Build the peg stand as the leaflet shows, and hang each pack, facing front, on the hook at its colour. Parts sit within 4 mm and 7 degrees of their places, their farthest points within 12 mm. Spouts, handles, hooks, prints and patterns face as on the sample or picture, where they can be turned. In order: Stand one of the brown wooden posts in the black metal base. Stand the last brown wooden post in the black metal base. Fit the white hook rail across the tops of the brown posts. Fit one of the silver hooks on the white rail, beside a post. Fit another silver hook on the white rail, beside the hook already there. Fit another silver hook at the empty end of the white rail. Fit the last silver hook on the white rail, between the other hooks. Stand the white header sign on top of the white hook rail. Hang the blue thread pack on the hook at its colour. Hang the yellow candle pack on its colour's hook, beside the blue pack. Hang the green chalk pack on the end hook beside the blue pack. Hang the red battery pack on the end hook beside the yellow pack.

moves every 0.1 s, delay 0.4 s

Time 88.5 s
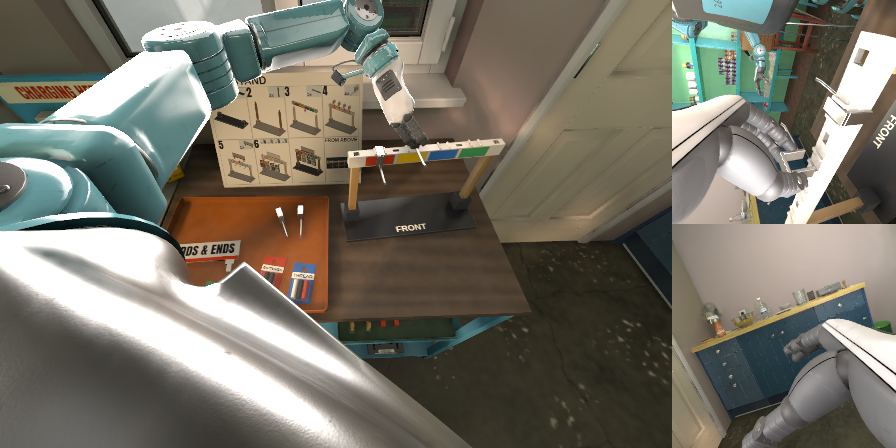C556 R626625192545534583589475462096t515488623i521606624m504606625e528580137 L541584362562578507489501599024t515476625i522437626m504437625e453543345 E538555

L500506500
L500506500
L500506500
L500506500
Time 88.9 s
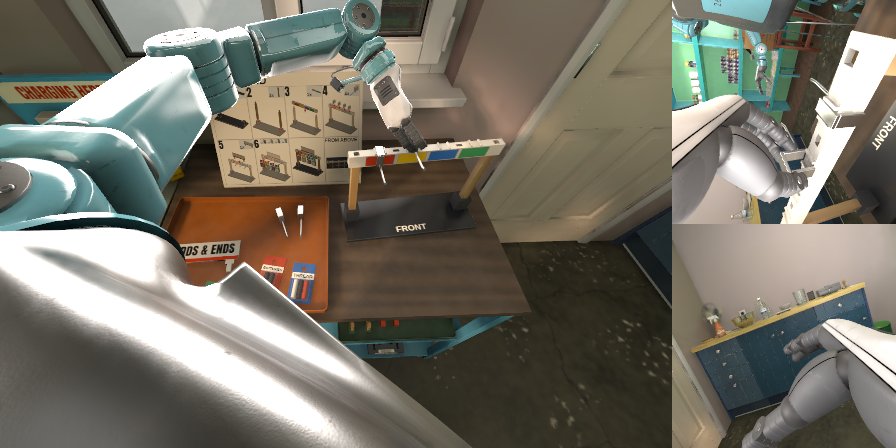C556 R626625192545534583589475462096t515488623i521606624m504606625e528580137 L541586362563578506488502599024t515476625i522437626m504437625e453545345 E538555

L500506500
L500506500
L500506500
L500506500
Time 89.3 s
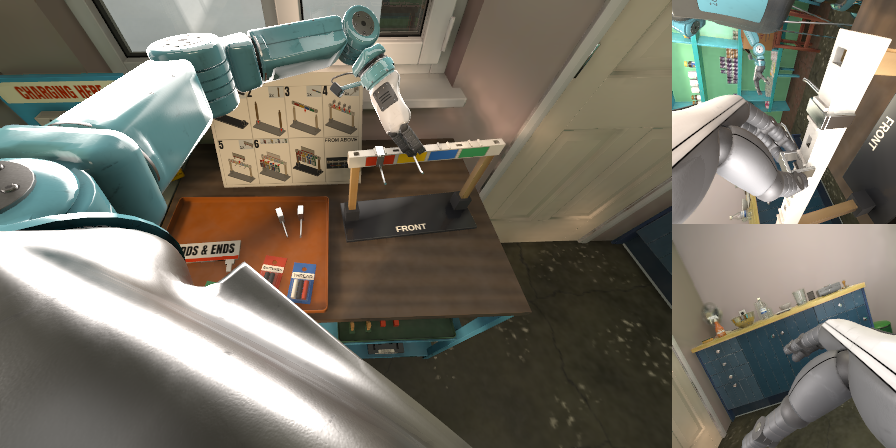C556 R626625192545534583589475462096t515488623i521606624m504606625e528580137 L541589362563578506488502599024t515476625i522437626m504437625e453546345 E538555

L500506500
L500505500
L500505500
hold
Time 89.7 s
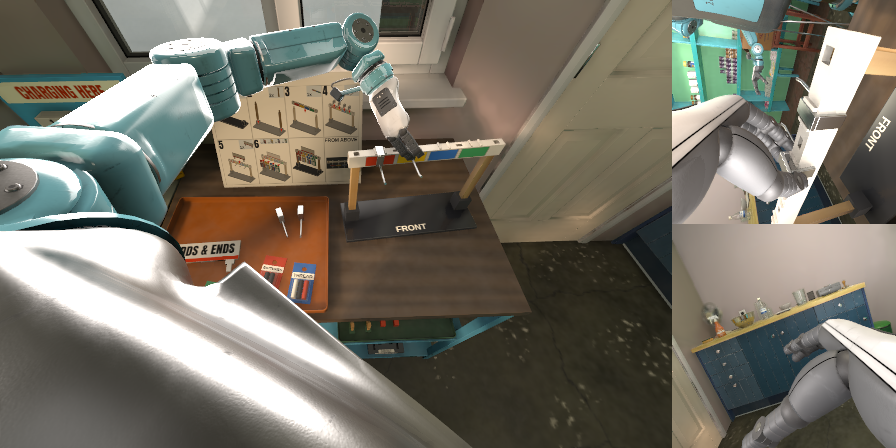C556 R626625192545534583589475462096t515488623i521606624m504606625e528580137 L541591362563578506488502599024t515476625i522437626m504437625e453547345 E538555

hold
Lt501488498i499508498m501506498
Lt500496499i500502499m500502499
Lt500501500i500499500m500499500
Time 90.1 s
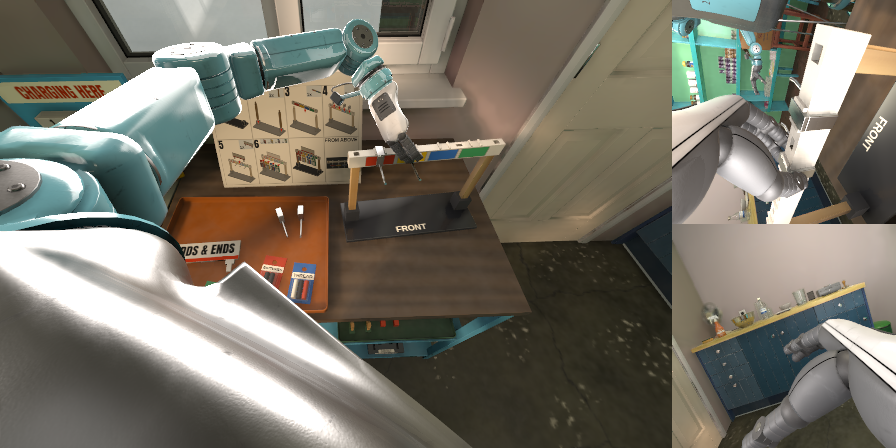C556 R626625192545534583589475462096t515488623i521606624m504606625e528580137 L541593362563578506488502599024t515476625i522437626m504437625e454549345 E538555

Lt500501500i500498500m500498500
Lt500501500i500498500m500498500
Lt500502500i500497500m500497500
Lt501505500i500491500m500492500
